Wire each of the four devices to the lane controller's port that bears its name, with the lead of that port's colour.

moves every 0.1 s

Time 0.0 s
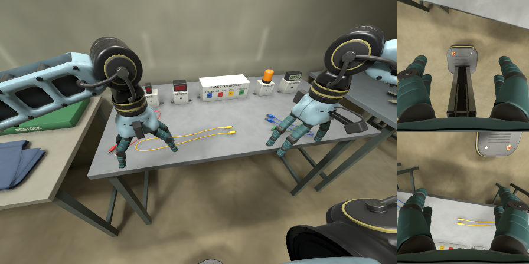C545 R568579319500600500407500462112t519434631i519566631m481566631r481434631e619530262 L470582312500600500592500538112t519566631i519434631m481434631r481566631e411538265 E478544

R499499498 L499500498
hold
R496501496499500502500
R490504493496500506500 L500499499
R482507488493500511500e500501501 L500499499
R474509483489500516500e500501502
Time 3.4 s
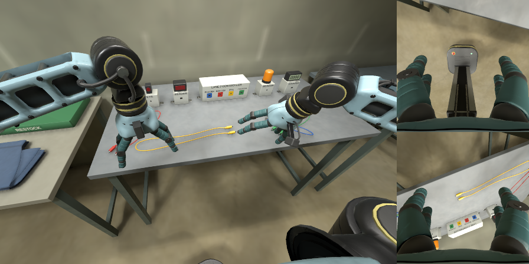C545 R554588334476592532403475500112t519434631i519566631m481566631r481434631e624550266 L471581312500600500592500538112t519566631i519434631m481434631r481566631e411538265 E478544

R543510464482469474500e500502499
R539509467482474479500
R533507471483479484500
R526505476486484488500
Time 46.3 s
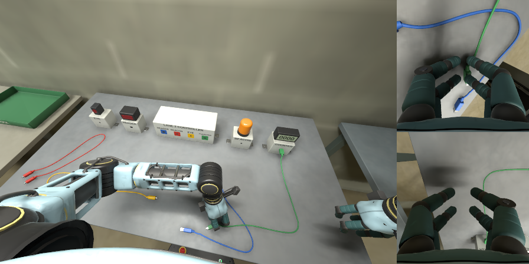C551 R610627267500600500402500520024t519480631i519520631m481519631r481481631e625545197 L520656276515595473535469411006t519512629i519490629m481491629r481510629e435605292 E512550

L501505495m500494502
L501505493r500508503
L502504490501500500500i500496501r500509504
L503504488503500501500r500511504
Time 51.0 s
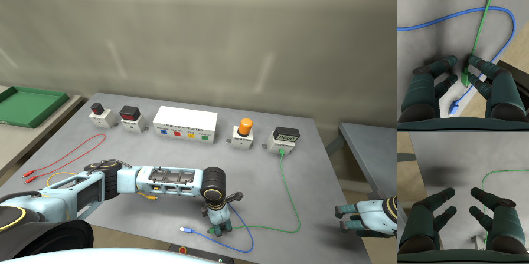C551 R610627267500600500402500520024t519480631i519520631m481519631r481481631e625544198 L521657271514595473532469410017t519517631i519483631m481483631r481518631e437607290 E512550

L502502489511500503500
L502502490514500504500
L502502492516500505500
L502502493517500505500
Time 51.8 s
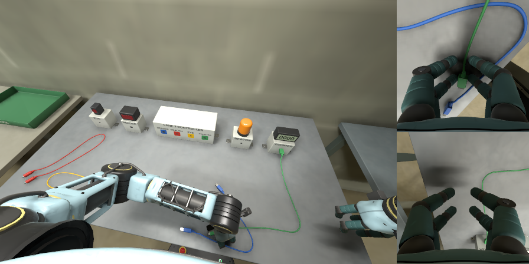C551 R610627267500600500402500520024t519480631i519520631m481519631r481481631e625545198 L522658268505600499534497406017t519517631i519483631m481483631r481517631e447608289 E512550

hold
hold
Lt500498500i500502500m500502500r500497500
Lt500495500i500505500m500505500r500495500
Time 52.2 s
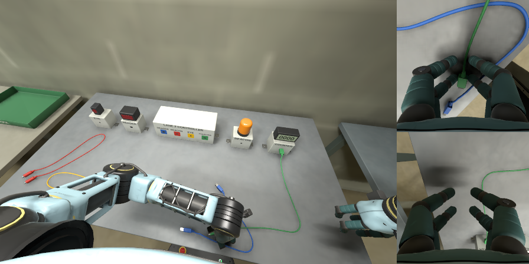C551 R610627267500600500402500520024t519480631i519520631m481519631r481481631e625545198 L522658268504600501534500406017t519516631i519484631m481484631r481517631e447608289 E512550

Lt500495500
Lt500495500i500505500m500501500r500499500
Lt500495500i500505500m500500499r500500499
Lt500495500i500505500
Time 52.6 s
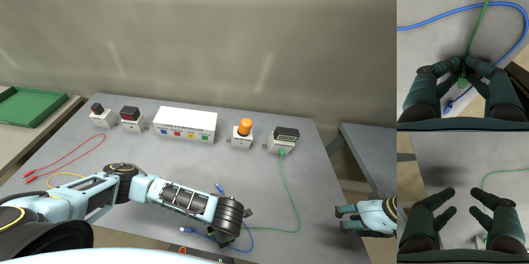C551 R610627267500600500402500520024t519480631i519520631m481519631r481481631e625545198 L523658268503600501534500406005t519510631i519489631m481485631r481516631e447608289 E512550

Lt500495500i500505500
Lt500495500i500505500
Lt500495500i500505500m500499500r500501500
Lt500494499i500506499
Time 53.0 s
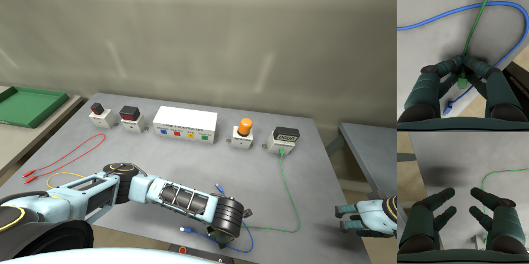C551 R610627267500600500402500520024t519480631i519520631m481519631r481481631e625545198 L522659268504600501534500406000t519506632i519493632m481484631r481516631e447608289 E512550

Lt500494499i500507499
Lt500488493i500518490m500516494r500484494
Lt500474483i500537472m500536479r500464479
L499501500500500500500t500464470i500548450m500547460r500453460
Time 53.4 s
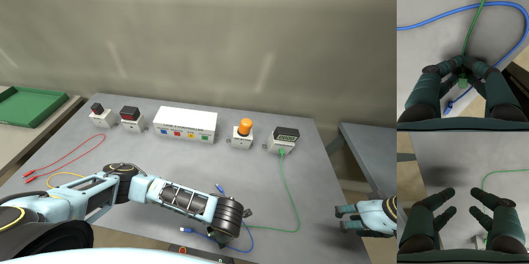C551 R610627267500600500402500520024t519480631i519520631m481519631r481481631e625545198 L522659268504600501534500406000t519504631i519494632m481487630r481514630e447608289 E512550

Lt500464470i500548448m500547458r500453458
Lm500546458
hold
Lt500470476i500545456
Lt500497495i500518487
Lt500517500i500490499
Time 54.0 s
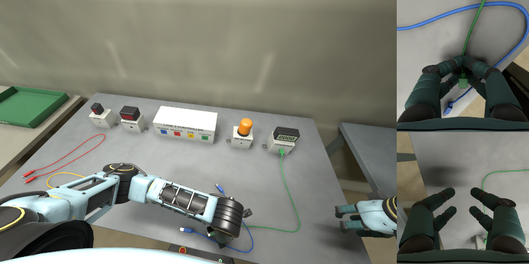C551 R610627267500600500402500520024t519480631i519520631m481519631r481481631e625544198 L523659268504600501534500406000t519504630i519495631m481488630r481514630e447608289 E512550

hold
Li500487501
Li500490501
hold
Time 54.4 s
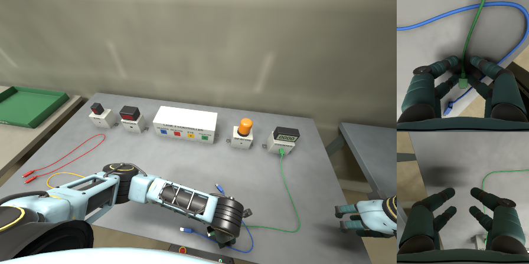C551 R610627267500600500402500520024t519480631i519520631m481519631r481481631e625544198 L522659268504600501534500406020t519520631i519484631m481488630r481514630e447608289 E512550

hold
hold
hold
L498491504501512501500e503491510
L496482511502524502500e504483518
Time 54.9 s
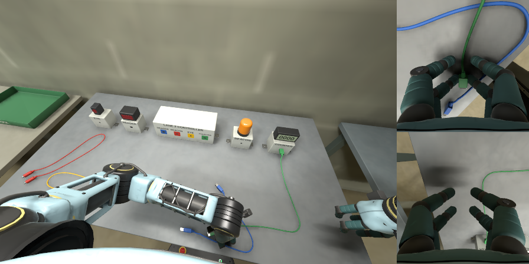C551 R610627267500600500402500520024t519480631i519520631m481519631r481481631e625544198 L522658268504600501532500405023t519520631i519481631m481488630r481514630e447608290 E512550

L493475523504538503500e501473528
L490474536505547503500
L487477547505553503500
L485481555506555503500
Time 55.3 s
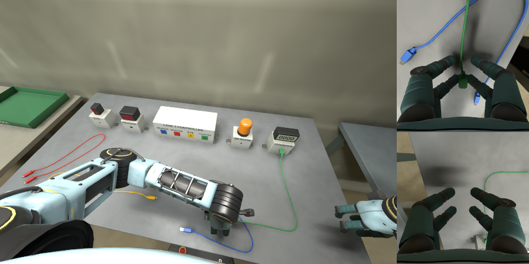C551 R610628267500600500402500520024t519480631i519520631m481519631r481481631e625545198 L520651277502600505489505401023t519520631i519480631m481488630r481514630e446599298 E512550

L483485561506556503500
L483488565507556502500
L482491569507556500500e468459519
L482494572507556499500
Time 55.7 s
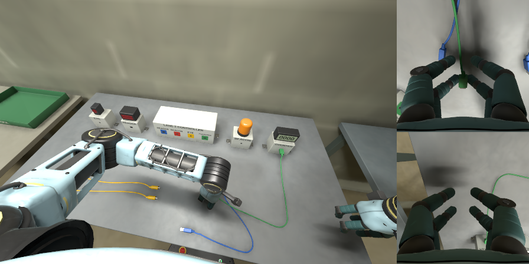C551 R610627267500600500402500520024t519480631i519520631m481519631r481481631e625544197 L516648294503600509441509420023t519520631i519480631m481488630r481514630e438587306 E512550

L481497574507557498500
L482499575507557497500
L482502577507557496500
L484505577506555495500
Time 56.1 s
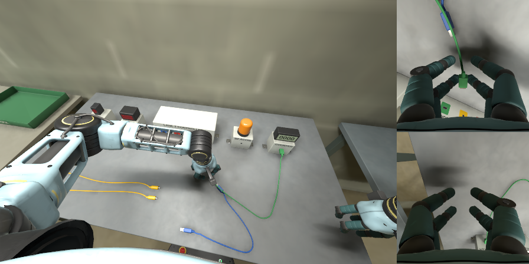C551 R610627267500600500402500520024t519480631i519520631m481519631r481481631e625544197 L511647316512599511407515467023t519520631i519480631m481488630r481514630e428578308 E512550

L487509570505545496500
L491511559504532496500
L494510539503518498500
L497506521
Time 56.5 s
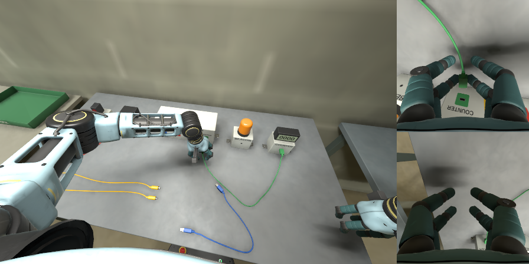C551 R610627267500600500402500520024t519480631i519520631m481519631r481481631e625544197 L508650339521598507403520514023t519520631i519480631m481488630r481514630e427576308 E512550

hold
hold
R499499499
hold
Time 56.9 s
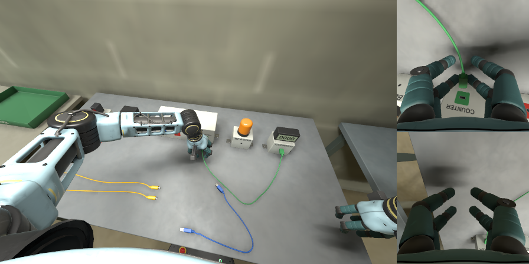C551 R610627267500600500402500520024t519480631i519520631m481519631r481481631e625544197 L507651341521597508403519517023t519520631i519480631m481488630r481514630e428576308 E512550

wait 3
L500500499
L500500499500501499500
hold
hold
L499499499500500500500
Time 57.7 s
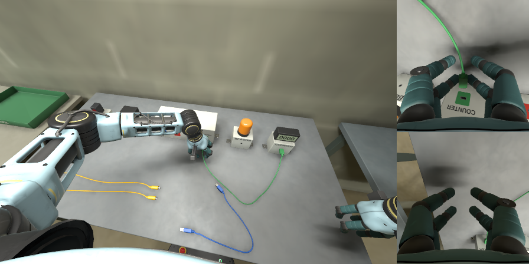C551 R610627267500600500402500520024t519480631i519520631m481519631r481481631e625544197 L508651341522597508404520518023t519520631i519480631m481488630r481514630e428576308 E512550

hold
hold
L501497509503500508500
L503496518505500514500
L504497522505500514500
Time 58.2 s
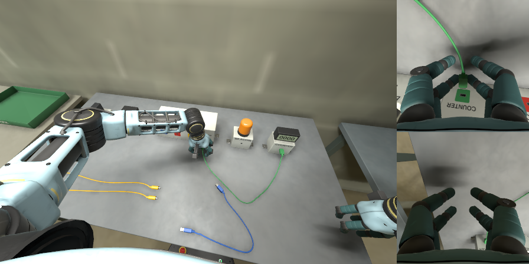C551 R610627267500600500402500520024t519480631i519520631m481519631r481481631e626544197 L508650344514599510402512518023t519520631i519480631m481488630r481514630e431576309 E512550

L504498520
L503500514e517496504
L501501509
L499501505
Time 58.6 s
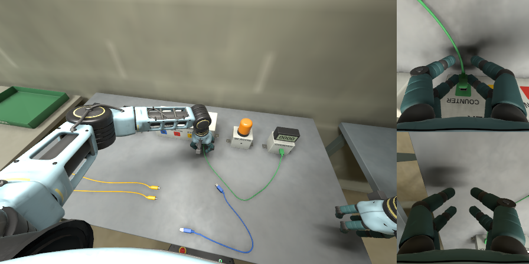C551 R610627267500600500402500520024t519480631i519520631m481519631r481481631e625544197 L509651348508599512402506518023t519520631i519480631m481488630r481514630e437574311 E512550

L498501504
L499500502
L501500501
L501501500
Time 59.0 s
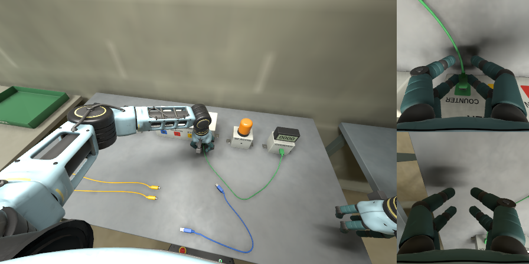C551 R610627267500600500402500520024t519480631i519520631m481519631r481481631e625544197 L509651349508599512402506518023t519520631i519480631m481488630r481514630e438574311 E512550

L499501501
L499500502
L499499502
L499498503
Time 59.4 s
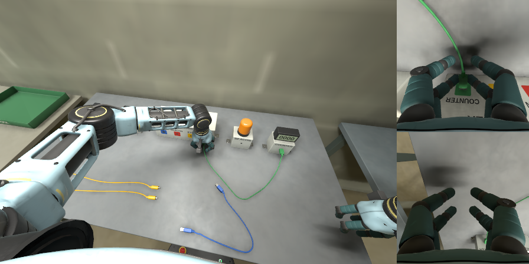C551 R610627267500600500402500520024t519480631i519520631m481519631r481481631e625544197 L509651350508599512402506518023t519520631i519480631m481488630r481514630e439575311 E512550

L499499504
L500499505
L500499505
L500499506
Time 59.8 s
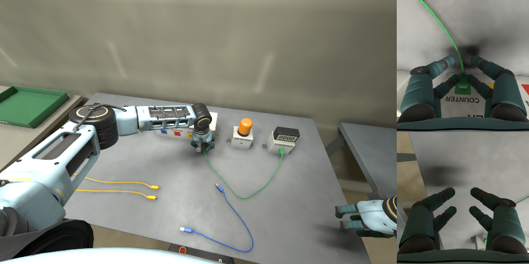C551 R610627267500600500402500520024t519480631i519520631m481519631r481481631e625544198 L509651351508599512402506518023t519520631i519480631m481488630r481514630e439575312 E512550

L500500506
L500500506
L500500507
L500499508
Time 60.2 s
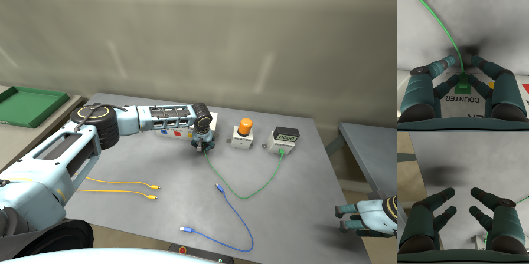C551 R610627267500600500402500520024t519480631i519520631m481519631r481481631e626545198 L510651352508599512402506518023t519520631i519480631m481488630r481514630e440575312 E512550

L500499509
L500500507
L500500507
L500500508
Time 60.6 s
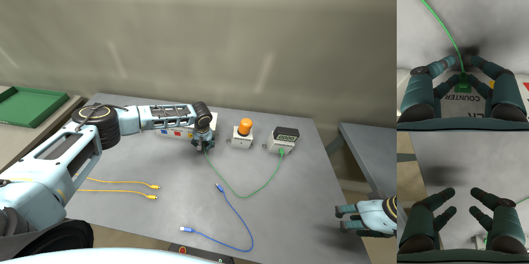C551 R610627267500600500402500520024t519480631i519520631m481519631r481481631e626545199 L510651353508599512402506518023t519520631i519480631m481488630r481514630e441575312 E512550

L501500509
hold
hold
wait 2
L499500502
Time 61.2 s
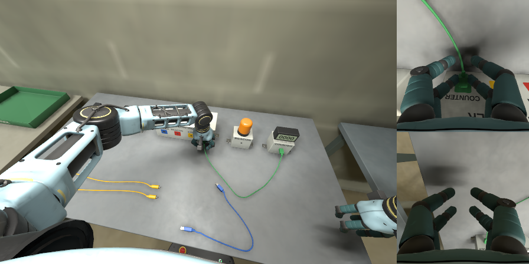C551 R611627268500600500402500520024t519480631i519520631m481519631r481481631e626545199 L510651353508599512402506518023t519520631i519480631m481488630r481514630e442575313 E512550

L498500497
L498500496
hold
hold
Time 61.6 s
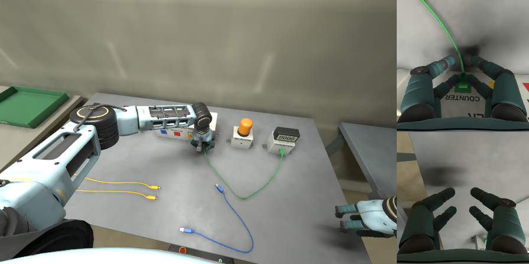C551 R610627267500600500402500520024t519480631i519520631m481519631r481481631e625544197 L510651351508599512402506518023t519520631i519480631m481488630r481514630e439575311 E512550

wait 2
L499499498500500500500
Lm500538471r500461471
Lm500515493r500484493
Lm500499500r500501500
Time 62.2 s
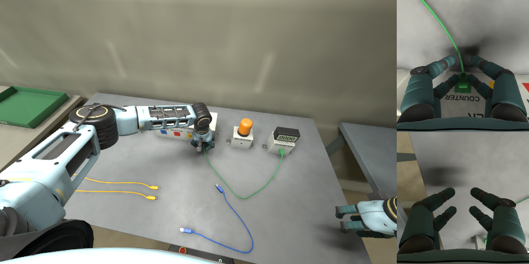C551 R610627267500600500402500520024t519480631i519520631m481519631r481481631e625544197 L509651351508599512402506518023t519520631i519480631m481487630r481515630e439575311 E512550

Lt500499500
hold
L499499499
L499496497
L501484486500498501500m500502499r500498499
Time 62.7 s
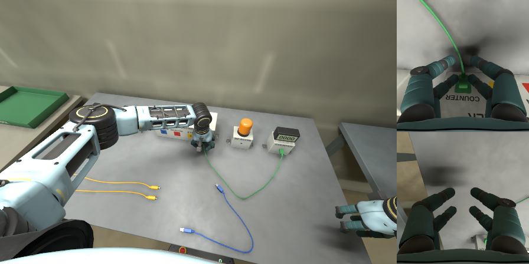C551 R610627267500600500402500520024t519480631i519520631m481519631r481481631e625544197 L509650351508599512402506518022t519519631i519480631m481485630r481517631e439575311 E512550

L505471471499495502500r500497499
L514464450498485506500m500502499e507484505
L524467432495475509500m500498500r500499499
L533477421493466513500m500495501r500503500
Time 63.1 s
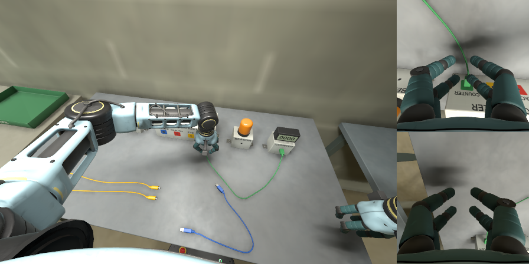C551 R610627267500600500402500520024t519480631i519520631m481519631r481481631e625544197 L512643342504599512401503510022t519519631i519480631m481487629r481515630e440571312 E512550

L539490416490461515500m500494501r500504501
L542503415488457515500r500504501
L542514418486455515500t500501500m500497501
L535523431485456512500e554526481
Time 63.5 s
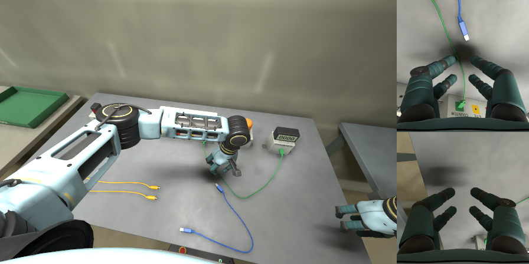C551 R610627267500600500402500520024t519480631i519520631m481519631r481481631e625544197 L523640317487599500405488470022t519519631i519480631m481482630r481518631e457575310 E512550

L526528447486461510500
L515523467490473506500
hold
hold
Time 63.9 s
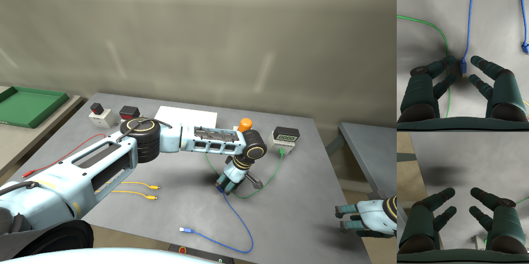C551 R610627267500600500402500520024t519480631i519520631m481519631r481481631e625544197 L531648301480596479426472439023t519520631i519480631m481481631r481519631e467581306 E512550

hold
hold
hold
L500508500500500500500t500498500i500504499m500504499r500497500
L500515500499501501500t500489496i500518493m500518493r500483494
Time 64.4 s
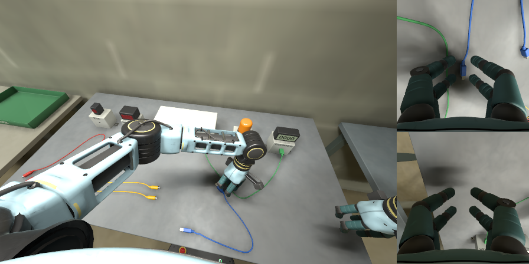C551 R610627267500600500402500520024t519480631i519520631m481519631r481481631e625544197 L532648300481596478427471438023t519520631i519481631m481481631r481519631e467581305 E512550

L500520500500501500500t500496499i500506498m500506498r500494498
L499519499t500488495i500518492m500518492r500482492
L499516499500500500500t500504502i500493503m500492503r500507503
L498513499499500502500m500491504
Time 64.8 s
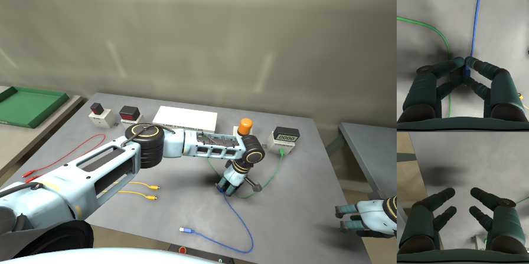C551 R610627267500600500402500520024t519480631i519520631m481519631r481481631e625544197 L532654300480596478427471439000t519510628i519495626m481494627r481507627e469584304 E512550

L497508498
L495505496
L493504494i500497501r500506502
L491504493500500499500r500507503
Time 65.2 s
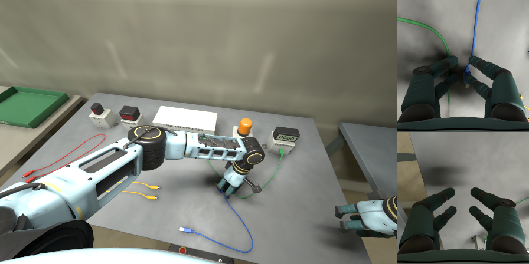C551 R610627267500600500402500520024t519480631i519520631m481519631r481481631e625544197 L531656300478595477427469439016t519517631i519484631m481484631r481512628e470584303 E512550

L489504492501500497500r500508504
L489504492503500494500r500505503
L490503493506500491500
L491502493509500489500
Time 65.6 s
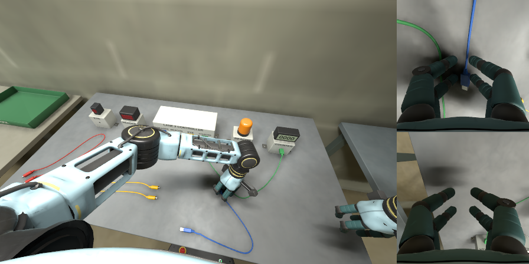C551 R610627267500600500402500520024t519480631i519520631m481519631r481481631e625544197 L529657298482596480426473438017t519517631i519483631m481483631r481521632e464585304 E512550

L492502493510500487500r500497499
L493502494511500486500
L495502495510500487500r500497499
L496503496509500488500e479499503
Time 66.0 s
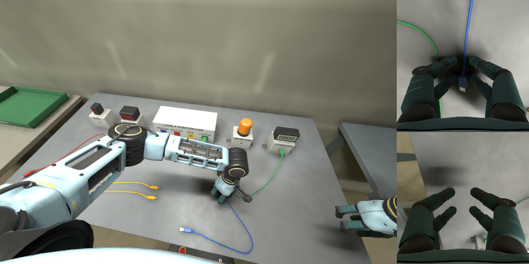C551 R610627267500600500402500520024t519480631i519520631m481519631r481481631e625544197 L527658297494599490424489436017t519517631i519483631m481483631r481519632e455586306 E512550

L498502498506500492500
hold
L499501499
hold
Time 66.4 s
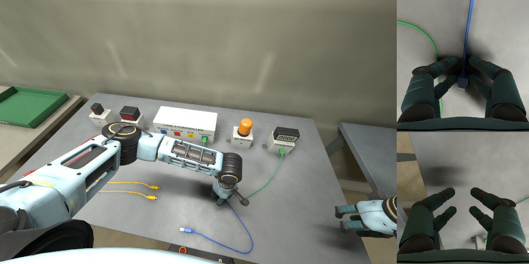C551 R610627267500600500402500520024t519480631i519520631m481519631r481481631e625544197 L527659296502600497423499436017t519517631i519483631m481483631r481518631e452586307 E512550

Lr500499499
hold
Lt500496500i500504500m500505500r500495500
hold
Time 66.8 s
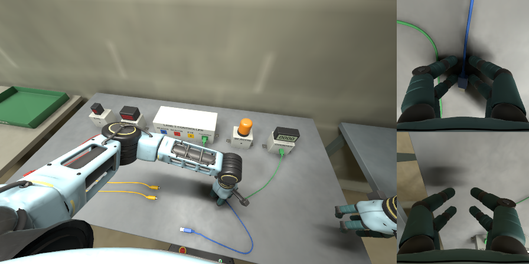C551 R610628267500600500402500520024t519480631i519520631m481519631r481481631e625544197 L527659296502600497423500436016t519516631i519484631m481484631r481517631e452586307 E512550

Lt500496500i500504500m500499500r500501500
Lt500496501i500504501m500499500
Lt500496500i500504500
Lt500495500i500505500
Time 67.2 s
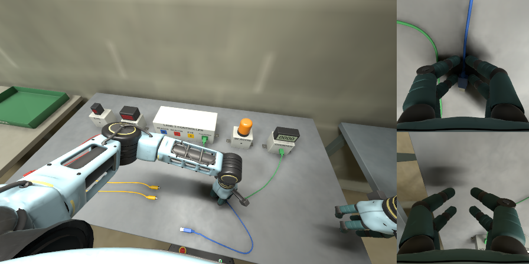C551 R610627267500600500402500520024t519480631i519520631m481519631r481481631e625544197 L527659296502600497423500436006t519511631i519489631m481484631r481517631e452586307 E512550

Lt500495500i500506500
Lt500495500i500505500
Lt500495500i500505500
Lt500494499i500506499
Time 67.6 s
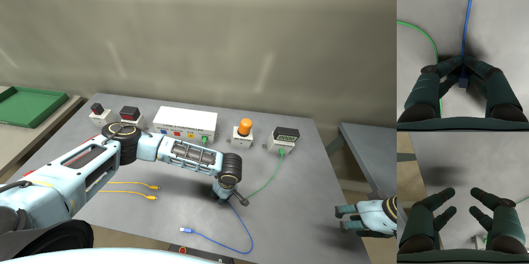C551 R610627267500600500402500520024t519480631i519520631m481519631r481481631e625544197 L527659296502600497423500436000t519507632i519493632m481484631r481518631e452586307 E512550

Lt500494499i500507499
Lt500491495i500514493m500512496r500488496
Lt500477485i500534476m500533481r500467482
Lt500466473i500547454m500546463r500454464
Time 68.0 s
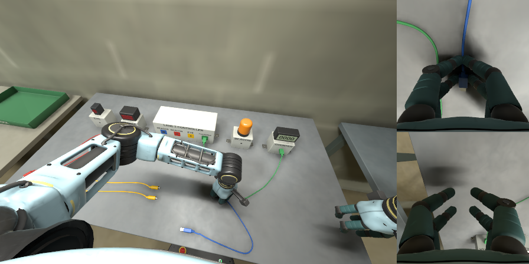C551 R610627267500600500402500520024t519480631i519520631m481519631r481481631e625544197 L527659296503600497423500436000t519505632i519494632m481487630r481515630e452586307 E512550

Lt500464470i500548448m500547457r500453458
hold
hold
Lt500491493i500525482
Lt500516501i500491499
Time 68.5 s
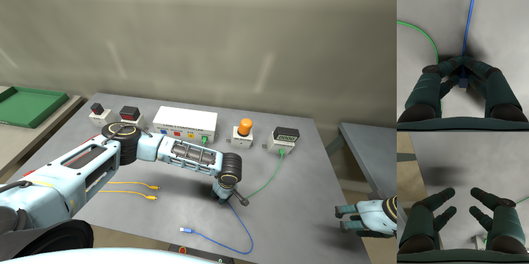C551 R610627267500600500402500520024t519480631i519520631m481519631r481481631e625544197 L527659296502600497423500436000t519505630i519495631m481488630r481514630e452586307 E512550

Li500490499
Li500488500
Li500489501
hold
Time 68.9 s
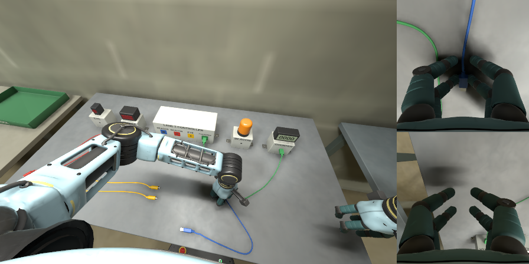C551 R610627267500600500402500520024t519480631i519520631m481519631r481481631e625544197 L527659296502600497423500436020t519519631i519483631m481488630r481514630e452586307 E512550

hold
hold
hold
L487487507501507500500
L473475515503515500500
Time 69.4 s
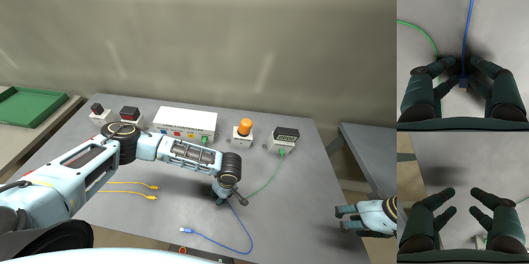C551 R610628267500600500402500520024t519480631i519520631m481519631r481481631e625544197 L526657297502600497421500438022t519519631i519481631m481488630r481514630e451585307 E512550

L452468528504523499500
L436470538504527499500
L424476546504528500500e427467501
L419482550504528500500e425467493
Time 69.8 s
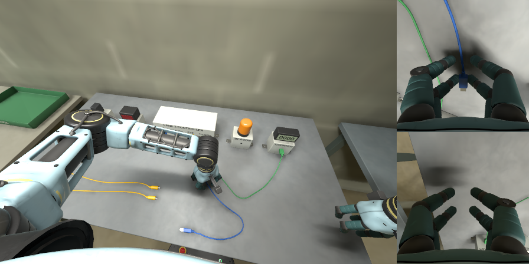C551 R610627267500600500402500520024t519480631i519520631m481519631r481481631e625544197 L508649309503600501408503462022t519519631i519481631m481488630r481514630e435577309 E512550

L418487551504527500500
L417491552504526500500
L417495553503526500500
L417498555503525499500
